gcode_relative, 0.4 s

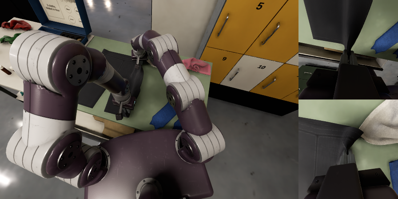R 647 -62 202, 33 -3 -94, -12 -99 -1, 4. L 300 51 238, 1 -1 -100, -43 -90 0, 9. Base. Head -10 62. Camera 6 -11 874, 46 -8 -88, -17 -99 0

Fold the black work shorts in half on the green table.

T1 G91 G1 X6.2 Y13.8 Z23.3 A0.2 B-2.9 C-2.9 S3.9
T2 G91 G1 X11.9 Y24.8 Z38.6 A0.0 B0.0 C0.0 S4.6
